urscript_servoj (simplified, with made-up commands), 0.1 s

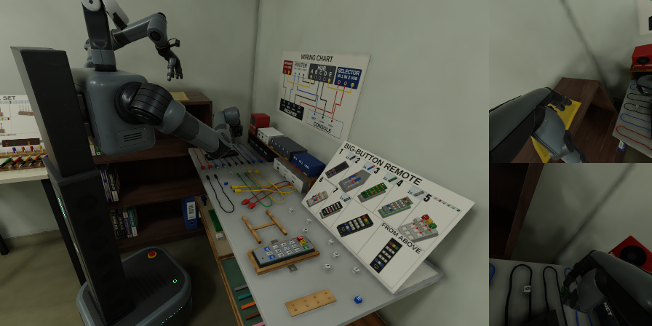R joints 49 15 -45 73 28 -58 27, 694 38 69, 6 5 -100, 89 46 8, 2, tips 16 33 123, 25 59 125, 6 44 72, -13 40 65. L joints 97 92 -56 122 -92 107 -98, 428 217 410, 0 0 -100, -82 -57 0, 96, tips 17 13 122, 29 -106 123, 6 -107 125, -18 -107 121. Torso joints 625. Camera -233 -870 555, 67 59 -44, 68 -73 6
right: servoj([0.8515, 0.2625, -0.7916, 1.2751, 0.4962, -1.0122, 0.4655])
right: rq_move(250)
right: set_thumb([0.016, 0.033, 0.123])
right: set_index([0.025, 0.059, 0.125])
right: set_middle([0.006, 0.044, 0.072])
right: set_ring([-0.013, 0.040, 0.065])
left: servoj([1.6931, 1.6058, -0.9737, 2.1247, -1.6114, 1.8671, -1.7079])
left: rq_move(0)
left: set_thumb([0.017, 0.013, 0.122])
left: set_index([0.029, -0.106, 0.123])
left: set_middle([0.006, -0.107, 0.125])
left: set_ring([-0.018, -0.107, 0.121])
set_torso([0.625])

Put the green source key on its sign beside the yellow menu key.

right: servoj([0.7585, 0.3888, -0.7654, 1.4935, 0.4945, -1.0899, 0.5002])
right: rq_move(255)
right: set_thumb([0.017, 0.035, 0.123])
right: set_index([0.025, 0.057, 0.124])
right: set_middle([0.006, 0.044, 0.073])
